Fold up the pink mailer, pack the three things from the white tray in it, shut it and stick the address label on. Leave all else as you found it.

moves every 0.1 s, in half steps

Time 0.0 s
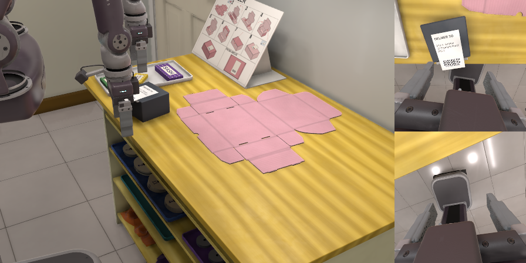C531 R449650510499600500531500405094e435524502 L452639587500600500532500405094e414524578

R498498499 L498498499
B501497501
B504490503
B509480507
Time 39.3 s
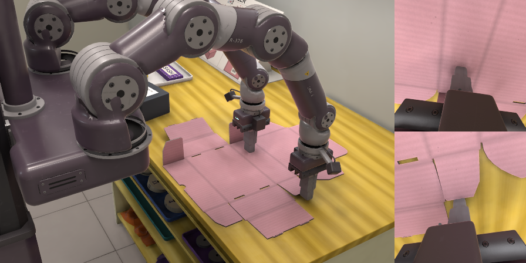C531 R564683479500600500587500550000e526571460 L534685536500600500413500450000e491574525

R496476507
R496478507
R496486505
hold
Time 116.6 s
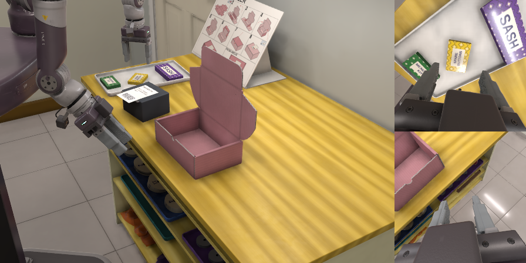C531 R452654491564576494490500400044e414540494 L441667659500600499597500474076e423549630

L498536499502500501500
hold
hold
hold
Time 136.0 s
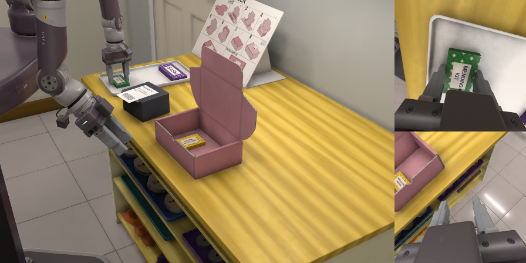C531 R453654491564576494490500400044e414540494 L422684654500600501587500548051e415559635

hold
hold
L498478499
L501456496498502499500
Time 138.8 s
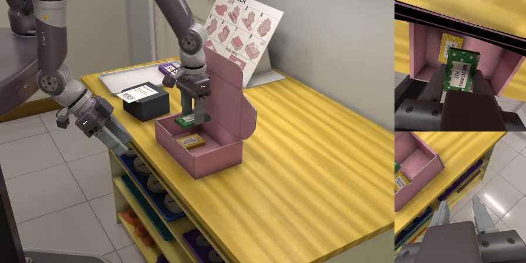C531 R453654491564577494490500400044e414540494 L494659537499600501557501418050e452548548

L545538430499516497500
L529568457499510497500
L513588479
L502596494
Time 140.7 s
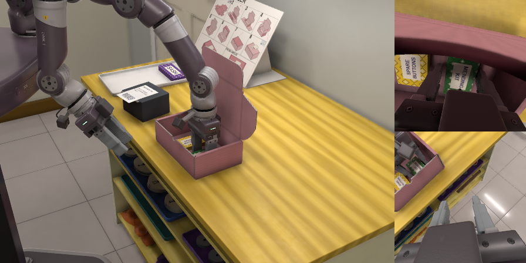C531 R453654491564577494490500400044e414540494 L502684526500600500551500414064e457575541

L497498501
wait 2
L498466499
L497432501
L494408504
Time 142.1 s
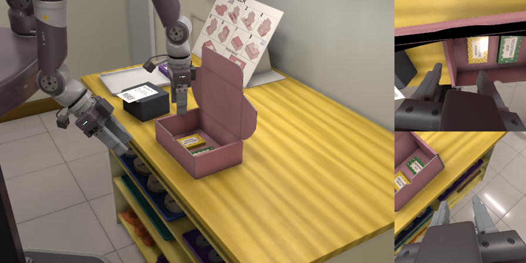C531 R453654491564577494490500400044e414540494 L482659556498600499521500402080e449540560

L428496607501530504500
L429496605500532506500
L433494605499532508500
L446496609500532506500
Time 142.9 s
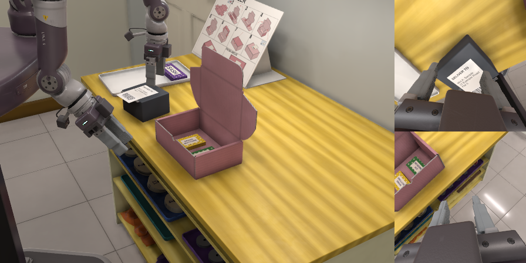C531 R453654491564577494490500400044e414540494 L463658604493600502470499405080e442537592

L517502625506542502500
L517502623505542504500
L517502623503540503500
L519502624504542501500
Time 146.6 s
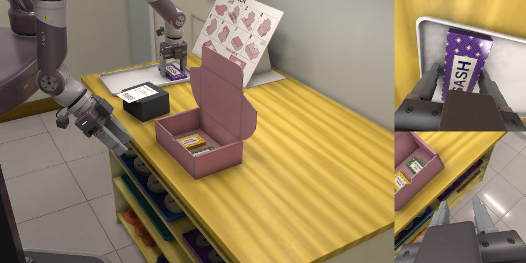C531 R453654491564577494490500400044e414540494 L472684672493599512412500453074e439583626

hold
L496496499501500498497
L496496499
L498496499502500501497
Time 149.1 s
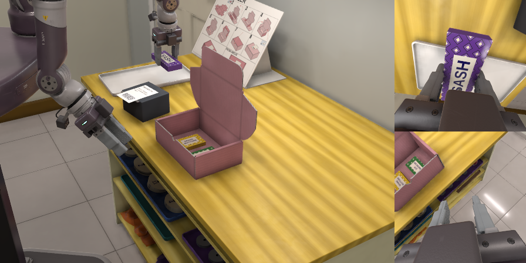C531 R453654491564577494490500400044e414540494 L468661645493599513412501452056e440549613

L479490382
L477490381498498499500
L477490381
L477490381496498505500
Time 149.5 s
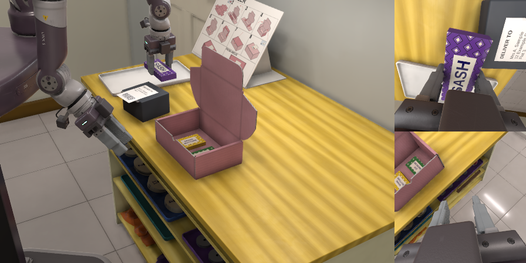C531 R453654491564577494490500400044e414540494 L464659619493599513413500451056e441540599

L479492382495498509500
L479492382496498507500
L481492383496500505500
L497492386499500504500
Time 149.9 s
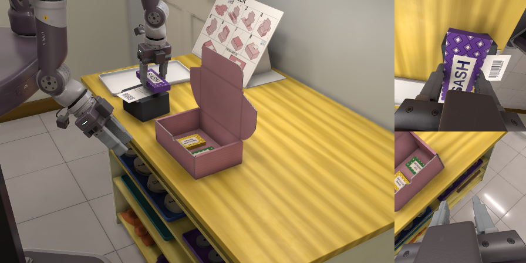C531 R453654491564577494490500400044e414540494 L461658594488599511413496451056e443536584

L516496390501498498500
L540500395500498494500
L557500401501500492500
L565502401
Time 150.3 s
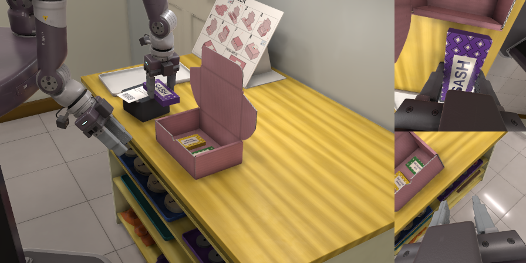C531 R453654491564577494490500400044e414540494 L471658572492599514413500450056e445537567

L566502404
L565502401
L565500401496498499500
L565500401
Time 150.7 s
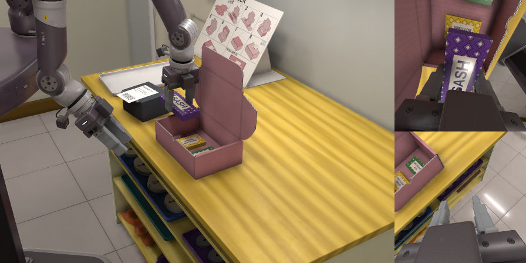C531 R453654491564577494490500400044e414540494 L485658551492599513414500449056e450544554

L564506405
L555524419
L541546437
L521570467
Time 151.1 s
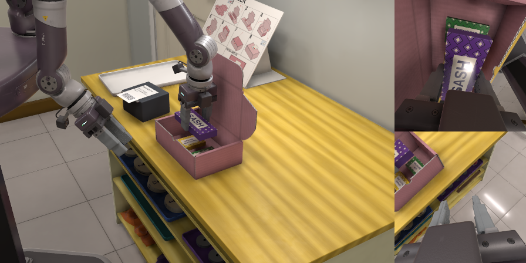C531 R453654491564577494490500400044e414540494 L496666536492599513414500449056e454557544

L506584489
L501568498
L500542500
L498520499
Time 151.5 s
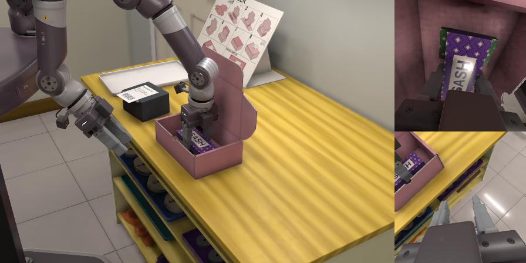C531 R453654491564577494490500400044e414540494 L496679535492599512414499449056e456570543

L498508499501500498513
hold
hold
hold
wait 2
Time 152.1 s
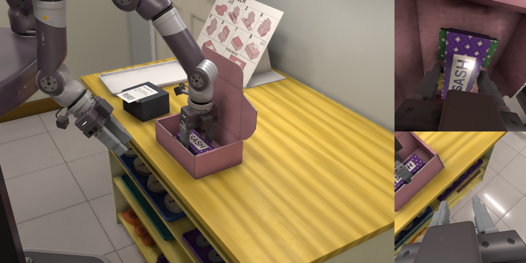C531 R453654491564577494490500400044e414540494 L497680535493599512414500449069e456571543

R498494479489488501500 L498470499
R498490455477476501500 L498438499
R498486434468464500500 L493416502
R496484421460458500500 L484408510500500500497
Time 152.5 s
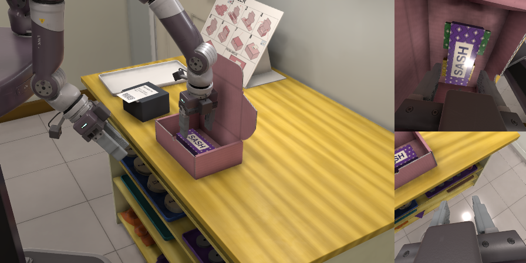C531 R453652480565576493512481402044e415539486 L496666535494599512414501449069e455561543

R498482415458456501500 L465422531497496501500
R496484419458456501500 L445442554494492500497
R497486432464462501500 L430458568492490499500
R497488449473472500500 L421468576494490500497
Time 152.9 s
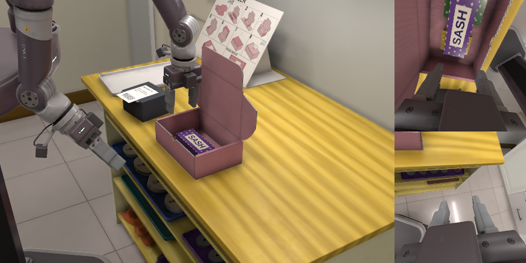C531 R452649464566575493541457420044e415537469 L484654547494600507417499445060e448542551

R499492470484486499500 L418470579494490500500
L418472579494488500497
L430476568494490500500
L448482551496494501497
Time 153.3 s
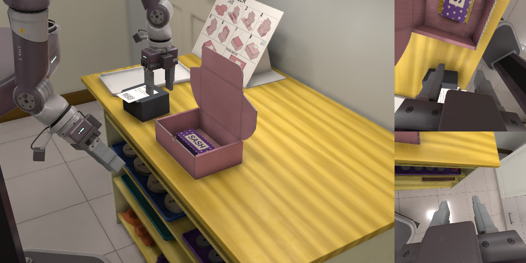C531 R452648461567574492544453424044e414536466 L469649561495600502420497439057e440530563

L470490528
L487496508499498502497
L497498501
L499498502502500501497
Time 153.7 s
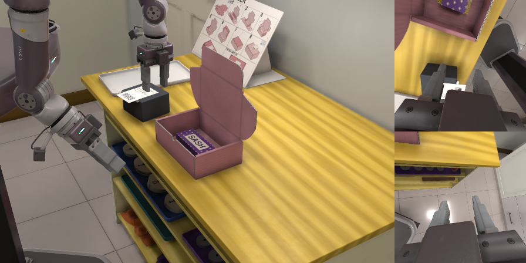C531 R452648461567574492543453423044e414536466 L466648564495600501421496438048e438528566

L497498501
L496498499500500500497
hold
hold
B500500501
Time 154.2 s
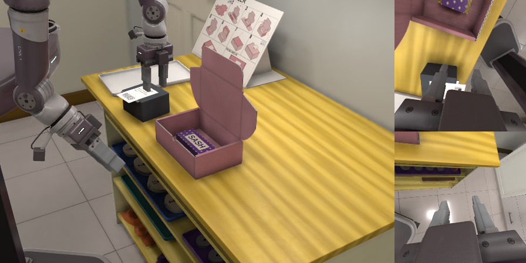C531 R452648461567574492543453423044e414536466 L466648564495600501421496438045e438528565

B501496506
B503489517
B505482530
L499498496 B507476542
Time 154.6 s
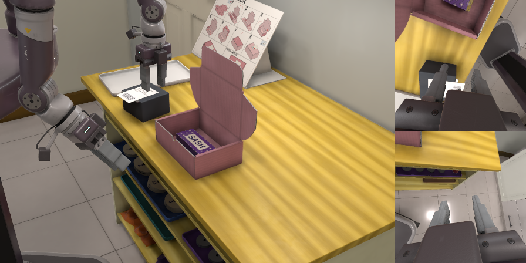C531 R456648462567574495547452426044e418536464 L464648566495600500425496434045e436528565

B508470552
B510464561
B512460567
B513458572
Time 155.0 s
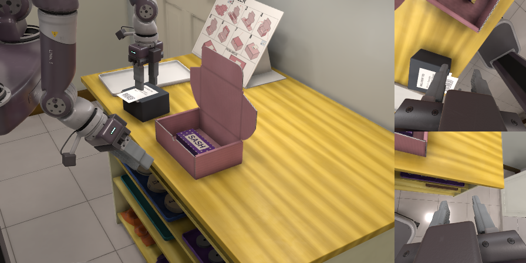C531 R469648464567574507560452435044e431536459 L458648567495600499438496422045e431528562

B513457575
B513457574
B513457573
B512460569
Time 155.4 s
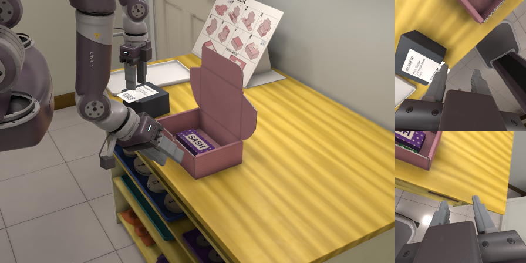C531 R484648469563574522573453450044e448536457 L450648568495600498457496410045e425528557

B511462564
B510467555
B508473545
B505480535
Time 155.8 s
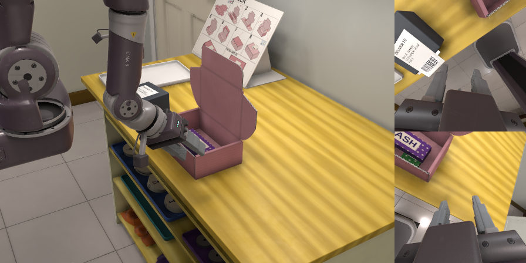C531 R495648476558574533580453464044e462536457 L445648567495600498473496404045e422528552

B503487523
B502494511
hold
hold
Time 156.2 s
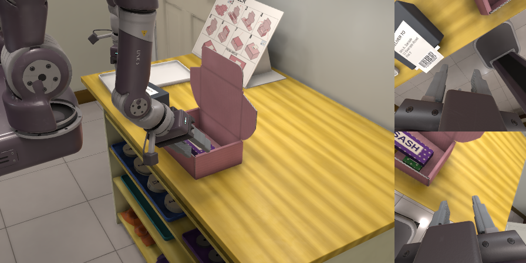C531 R497648478557574535582453467044e465536458 L443648567495600497478496403045e421528551

hold
hold
hold
R521490513503488503500 L502496501507502492500
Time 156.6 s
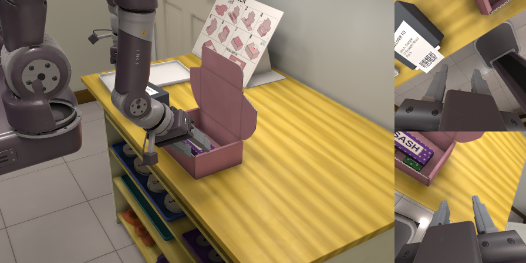C531 R497648478557574535582453467044e465536458 L443648567495600497477496403045e421528551

R545480529506472506500 L505496504514504481500
R565472540508460509500 L509494505520506471500
R578468546509452511500 L511492504524508466500e471488480
R578468544509452511500 L511492506526508466500
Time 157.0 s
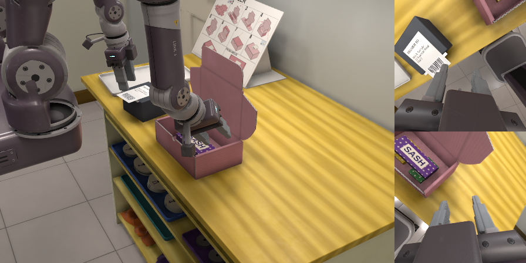C531 R508644486543575551590458485044e472533452 L445647569512599509475512404045e416526547

R573470540509454511500 L512494508527506469500e475506479
R567474540505452518500 L510494509527506469500e476516482
R561480538498452525500e545506504 L514492509526508466500e485518493
R552488533493456529500e525520506 L541484515510522468500e497510522
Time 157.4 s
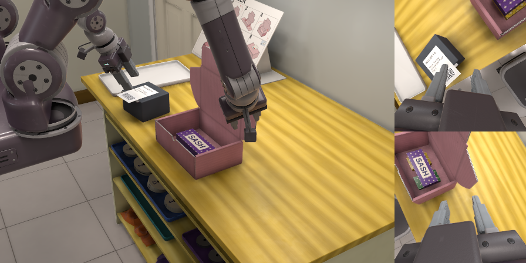C531 R527638496508576565594472521044e486535452 L448646570539587528476540411045e412528544

R545494529490458532500e522530509 L574476526491538474500e507502557
R539496523488464532500 L586472532480548477500
R532500519489470528500 L590472535478552478500
R518500510493480517500e534554517 L584474533476550484500e511510545
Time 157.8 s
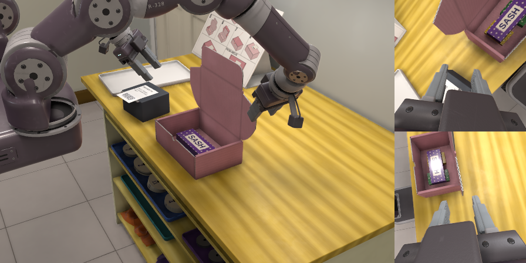C531 R536637501473579555588497548044e497550456 L467640576561580502454536419045e415529558

L578476533473550493500
R496496499 L567482532471550505500
R496498499500500500500 L559490532472548521500
L548496532476542528500
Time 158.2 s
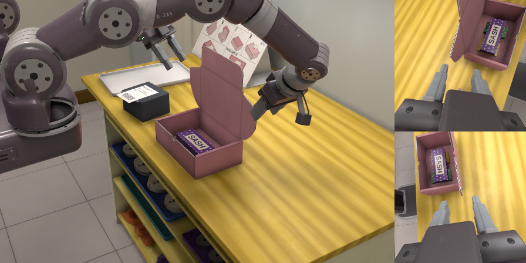C531 R537637502469579553586500551044e499552457 L483637583550578462425517436045e423540570

L536498526481534526500
L520498515489522515500
R496496499 L505498504494510506500
hold
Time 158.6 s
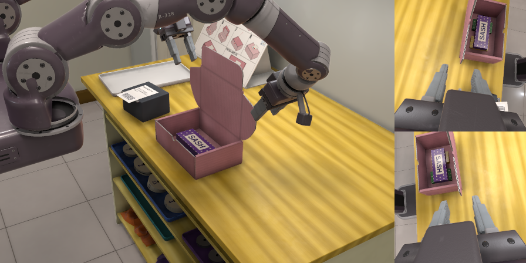C531 R537637502469579553586500551044e499552457 L488637587531579447414500449045e429555575

L499496497501498498500
hold
hold
hold
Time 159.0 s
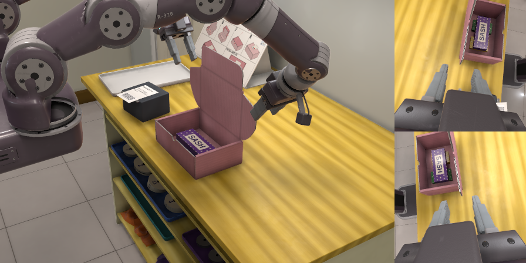C531 R537637502469579553586500551044e499552457 L488637587531579447414500449045e429554575

hold
hold
R496496501
hold
hold
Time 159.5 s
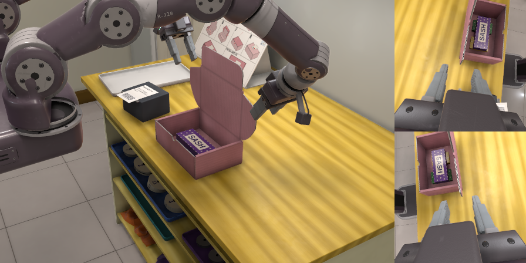C531 R537637502469579553586500551044e499552458 L488637587531579447414500449045e429554575

hold
R493512508 L502512488
R486528517 L505528477
R481542526 L510540468
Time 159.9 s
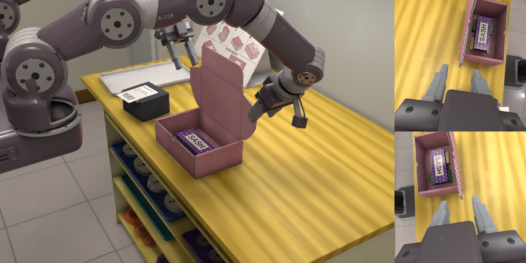C531 R535640504469579553586500551044e499554459 L489640584531579447414500449045e430556574

R480546531 L513546464
R483542528500502500500 L510542468
R485532520500502500494 L507532473500500500494
R489516509 L503516484
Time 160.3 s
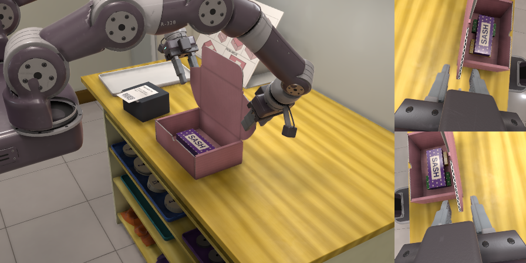C531 R532650511468579553586501551038e499559463 L492650577531579447414499449039e434560572

R495502503500500500494 L499504496500500500494
R498496499
R498498499500500500494 L498496499500500500494
hold
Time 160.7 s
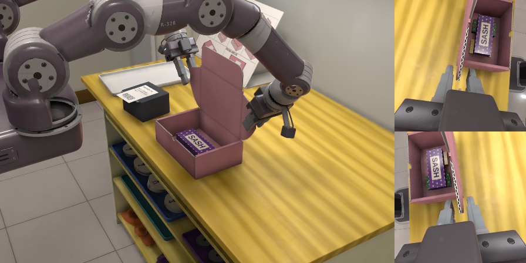C531 R531650511468579553586501551026e499560463 L492650577531579447414499449027e434561571

R499498497500500500494 L498498499501500498494
hold
R498496499501500498494 L496498499500500500494
hold
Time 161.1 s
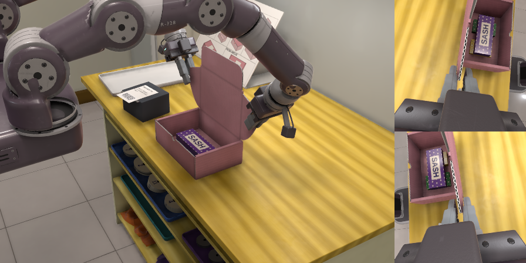C531 R532650511469579553586500551014e499559463 L492650577531579447414500449015e434560572

R498498499500500500495 L499498497500500500495
hold
R498498499500500500497 L498498499500500500497
hold
